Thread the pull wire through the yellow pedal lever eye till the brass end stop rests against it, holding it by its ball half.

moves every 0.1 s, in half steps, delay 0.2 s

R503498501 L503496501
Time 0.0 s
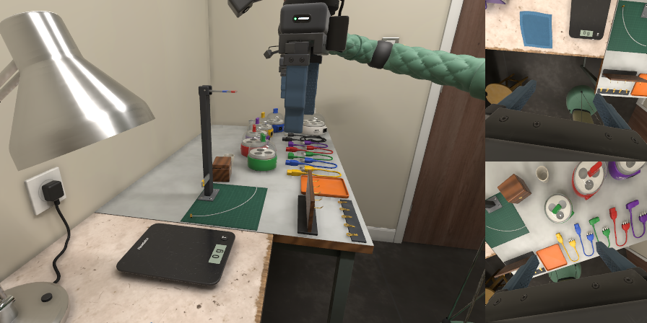C520 R540530504500600500534500594110e650492564 L518518341500600500534500594110e604438249

hold
L504496498
L505496496500498500500
L505496491
L506496488501496502500
L506496484501494502500
L507494481500494500500
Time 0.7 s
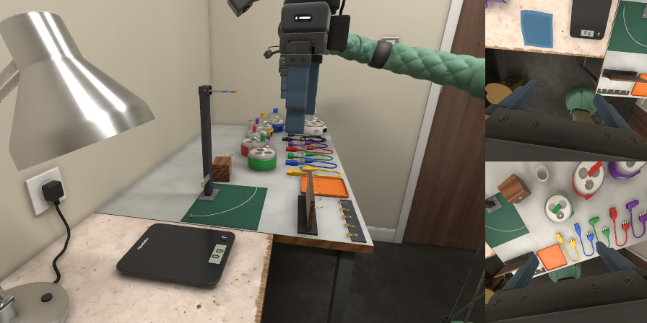C520 R540530504500600500534500594110e650492564 L518518340500600500534500594110e604439249

L507494477500494500500
L508496474500492500500
L509496472501490502500e506504493
L510496469503490501500e509504491
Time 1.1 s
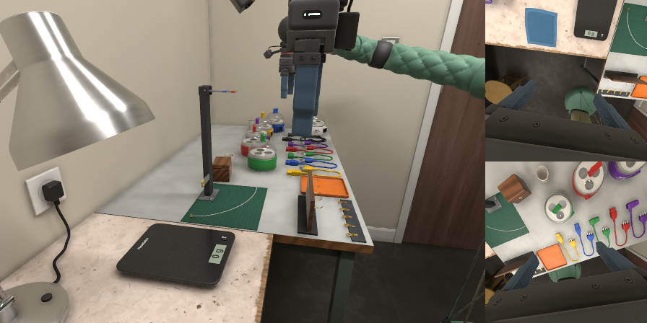C520 R540530504500600500534500594110e650492564 L519517336500600501530499596110e607440245

L513498467503490501500
L512500465502488499500
L512500464502488499500
L513502463502488499500
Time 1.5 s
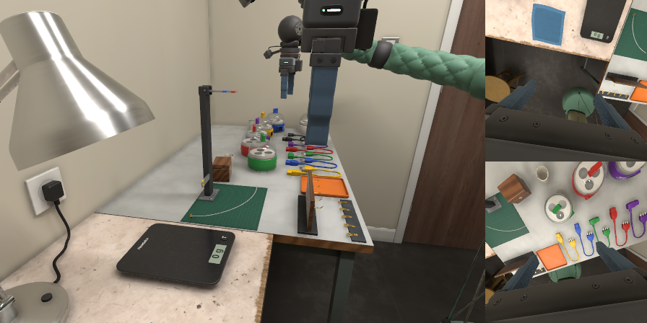C520 R540530504500600500534500594110e650492564 L520518329499600502522498597110e612442240

L517502461503486501500
L517504461502486499500
L518506463502486499500e514514482
L519510465504486498500e513518481
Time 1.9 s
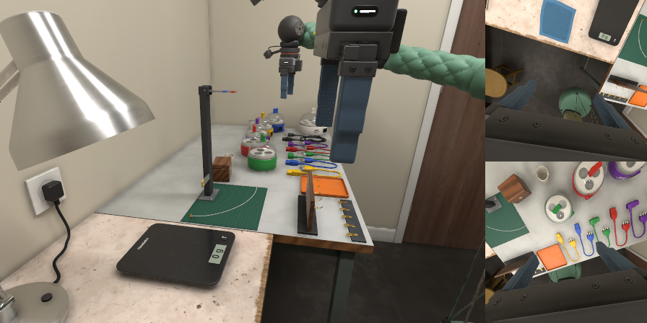C520 R540530504500600500534500594110e650492564 L523519321499600504513496599110e617448233

L520512464504486498500
L520514464505486497500
L520514468505484497500
L521518470505484497500
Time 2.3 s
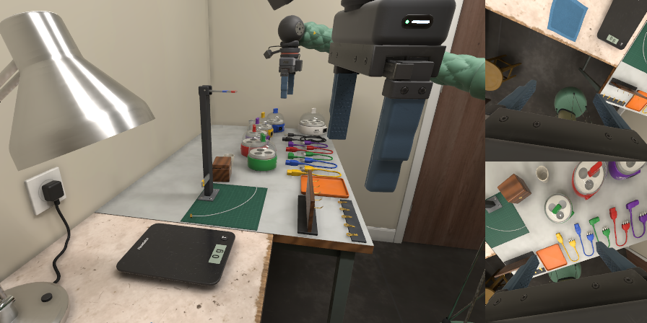C520 R540530504500600500534500594110e650492564 L526521313500600507502493600110e623453226

L524520475505486497500e509540476
L525524479505486497500e506548475
L524526480505486496500e504550476
L522526485506488495500e500550480
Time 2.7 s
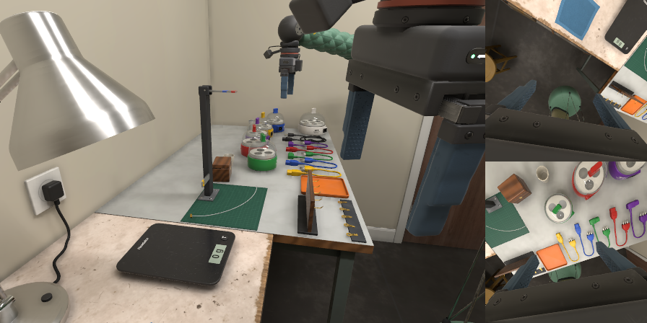C520 R540530504500600500534500594110e650492564 L530526306500599512491488599110e628462219

L523528492506488495500e498552481
L523528498507488497500e497552484
L521528503507490497500e492560484
L521530508506490495500e486568484
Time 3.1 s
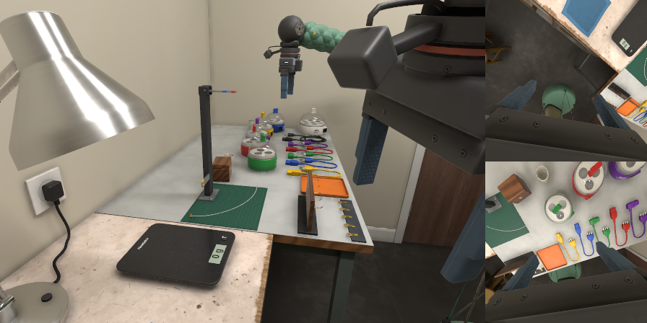C520 R540530504500600500534500594110e650492564 L534533303502599517481484597110e631474213

L521532512506490493500e482572486
L521532517506492495500e480574490
L519530522506494495500e474578492
L518526529506494495500e469584495
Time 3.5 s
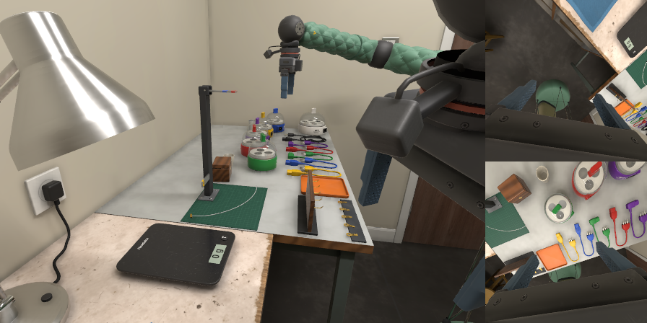C520 R540530504500600500534500594110e650492564 L538540304504597522472480594110e632484210

L519526535506494495500e464586499
L518526538505496496500e461584503
L518524542504496494500e460582504
L517520545504498494500e455580508
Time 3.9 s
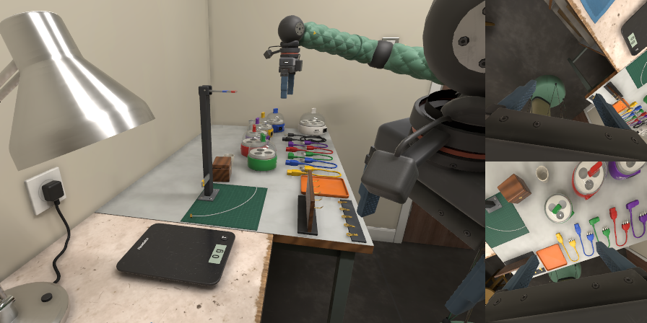C520 R540530504500600500534500594110e650492564 L541546310507596527467476591110e630497208

L517518550505498496500e453570513
L516516552503500496500
L517512554503500496500
L518510556503500496500e447558523
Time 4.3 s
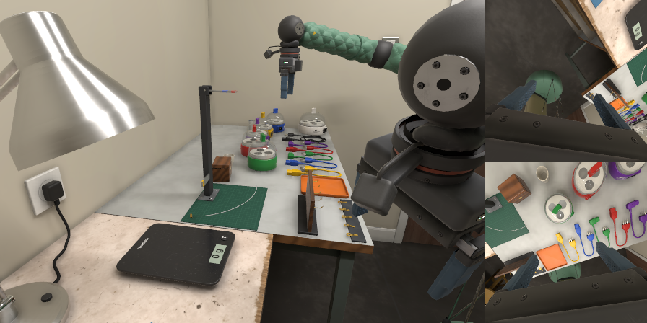C520 R540530504500600500534500594110e650492564 L544552320510595530464475590110e623510209

L518508556e446550526
L518506556499502498500e443544529
L518504558499504498500e442542532
L519500559e443534534
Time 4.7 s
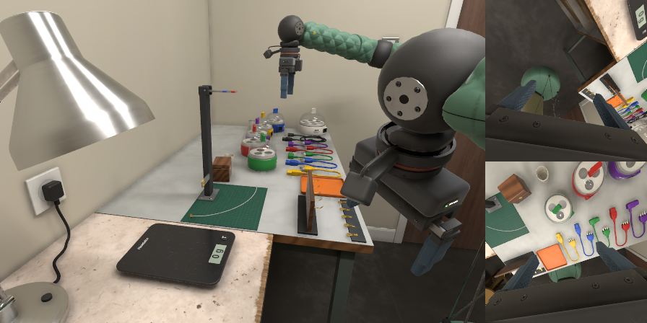C520 R540530504500600500534500594110e650491564 L548555331513594532464475590110e615519213

L519500555499502498500e446528535
L520498557497502499500e445526533
L519496553498504501500e446518536
L520494552496504502500e446516536
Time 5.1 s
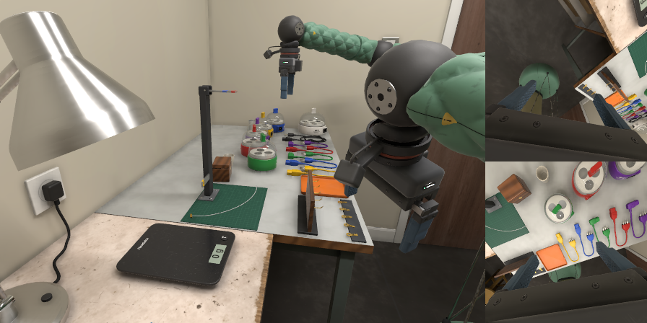C520 R540530504500600500534500594110e650492564 L551556344515594530465476591110e604526219

L521492550496504502500e447510538
L520492548496504502500e449508537
L519492544496502502500e452504538
L521492543495502503500e453500536
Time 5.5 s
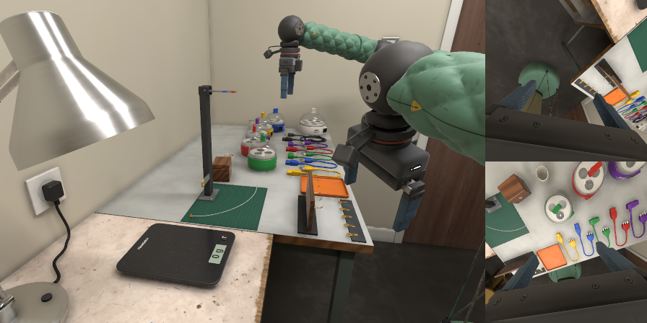C520 R540530504500600500534500594110e650492564 L555556355515595528468478592110e594527225

L521492541495504503500e454498537
L521490539495504504500e457494536
L519490535495502504500e460492537
L517490532495502504500e462496536
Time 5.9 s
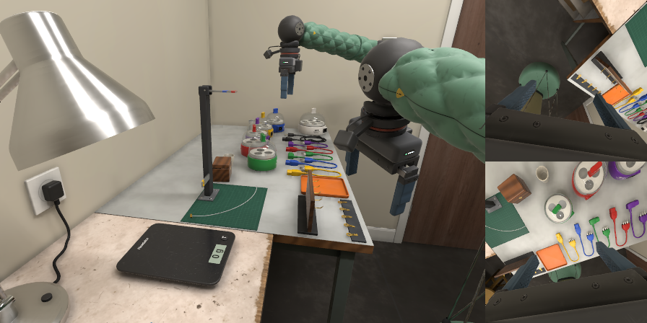C520 R540530504500600500534500594110e650492564 L559555364514596524470481594110e586527232

L518492529495502503500e463490535
L517492527495504504500e467488533
L516490525495502504500e469488532
L517494523495502504500e471490532
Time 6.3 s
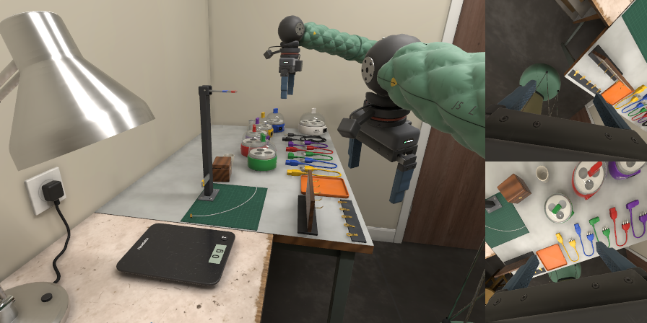C520 R540530504500600500534500594110e650492564 L562554371512597520472484595110e578524238

L514492520495502504500e473490531
L513492518e477492526
L511492515496500502500e479490525
L510492513497502504500e482486522
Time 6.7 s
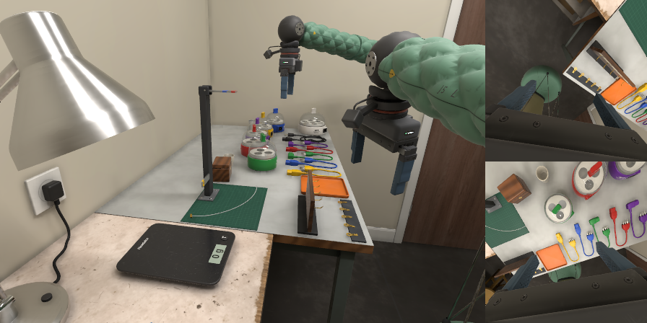C520 R540530504500600500534500594110e650491564 L565552376509598516475486596110e573521244

L510494513497502504500
L510496511497500504500
L507494510
L507496506498500501500e489494514
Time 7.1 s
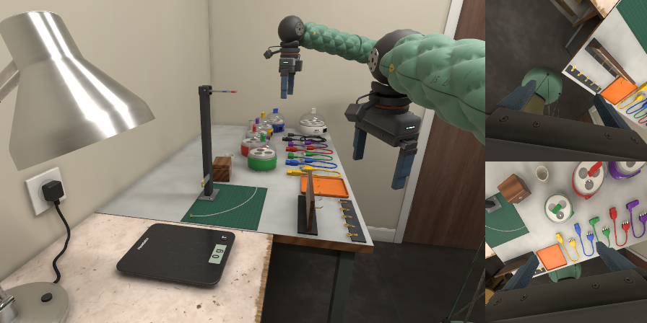C520 R540530504500600500534500594110e650492564 L567552378507599514476488596110e570518247

L506496504e490492511
hold
L504496503
hold
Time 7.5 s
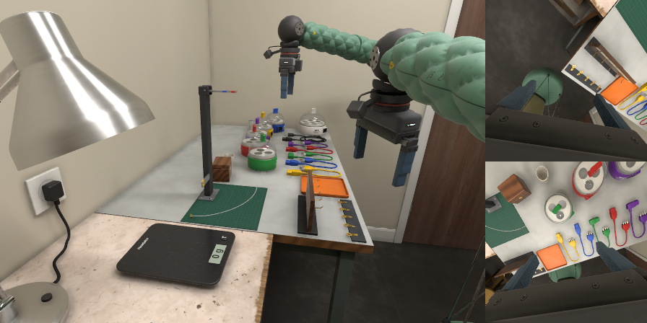C520 R540530504500600500534500594110e650492564 L568551380506599513476489596110e569516249

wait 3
L504496500
L505494502
hold
hold
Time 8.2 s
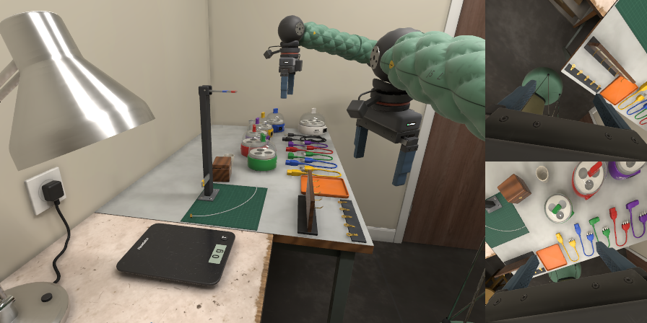C520 R540530504500600500534500594110e650492564 L568551380506599513476489596110e569516249

L500498504498500501500
L495500509498498501492
L485502525498492501500
L472504540498484501486
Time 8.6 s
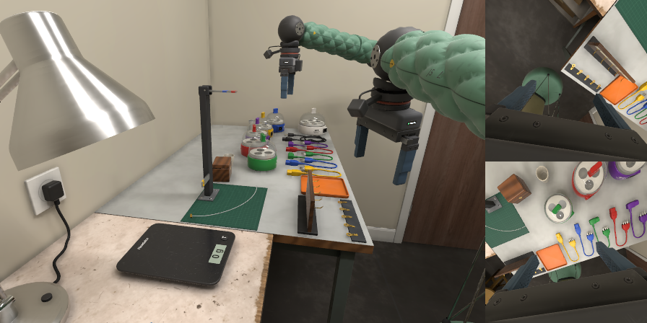C520 R540530504500600500534500594110e650492564 L568551380506599512476490596110e568516250

L458508560498476501500
L447512574496472500486
L440514584496468500500e443502594
L438514589496466502487
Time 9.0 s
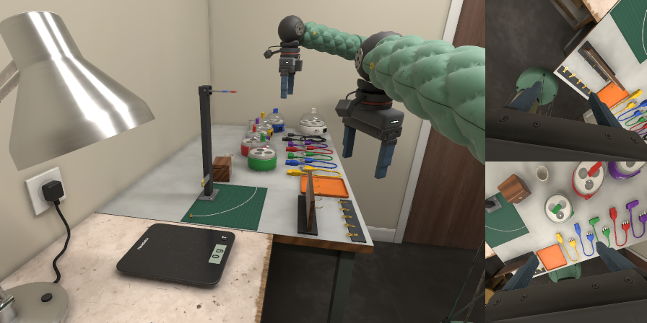C520 R540530504500600500534500594110e650492564 L562552388504599511465491593090e562517258

R504496500 L437512587496466502500
L439512586496466502487
L438512585496468502500
L436514585496466502488
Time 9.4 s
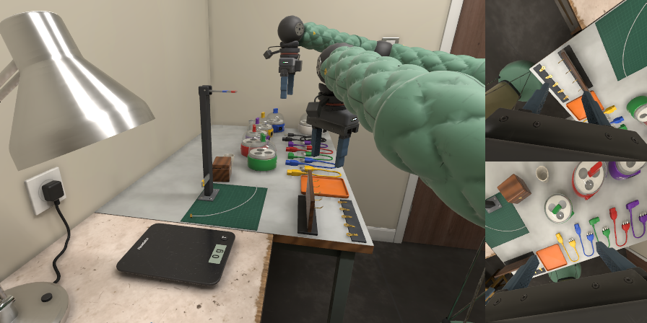C520 R540530504500600500534500594110e650492564 L548556407503600508444494582063e551517277

L436518584496466502500e468502601
L437524581496468502492
L442536569496470502500
L446550559496470502496
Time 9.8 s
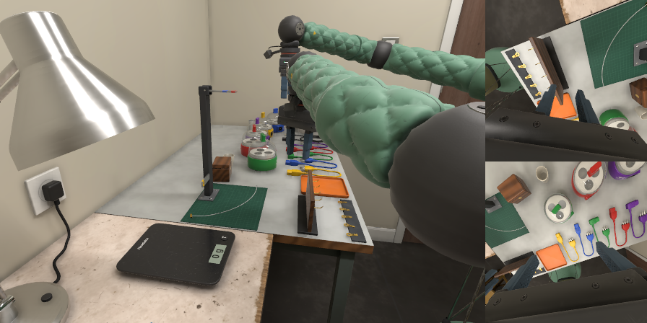C520 R540530504500600500534500594110e650492564 L534560425501600505425497566038e544517297

L447564552496472502500
L448576545496474502496e491536566
L450580539498476501500e494540562
L455576537499478503500e496540562
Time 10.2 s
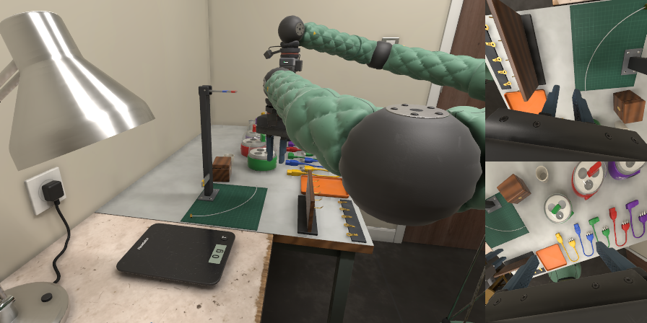C520 R540530504500600500534500594110e650492564 L522571439500600502412499548026e540522313

L465562528499482503500e498538552
L472544520499486503500e500528538
L485524510500492500500
L495510503500496500497
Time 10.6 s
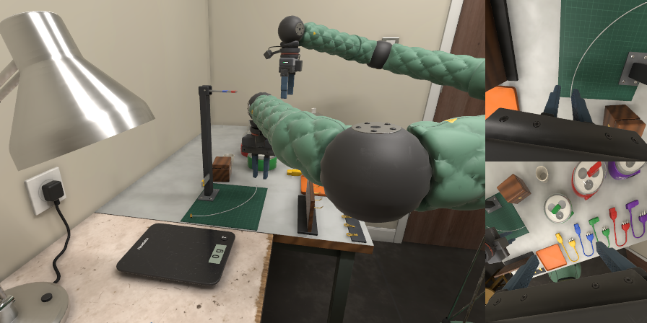C520 R540530504500600500534500594110e650491564 L512587448500600500406500533022e539528324

L499502498501498502497
L499498498501500502497
hold
hold
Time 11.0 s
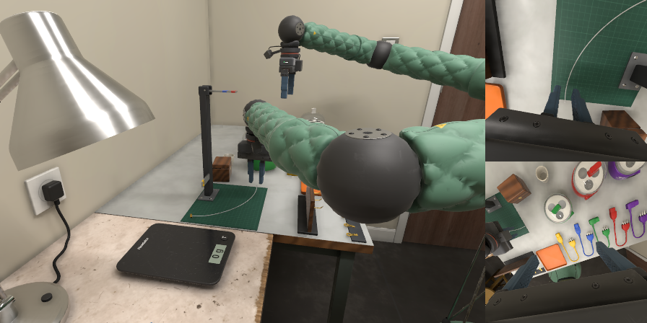C520 R540530504500600500534500594110e650491564 L510591449500600499404500529019e539530326

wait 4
L500496496
hold
hold
L503498496
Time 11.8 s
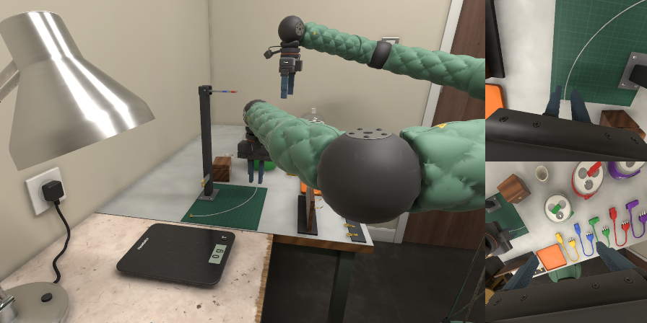C520 R540530504500600500534500594110e650491564 L510591449499600499405500530019e539530326

hold
L501498497
L499504498
L501512497500500500496
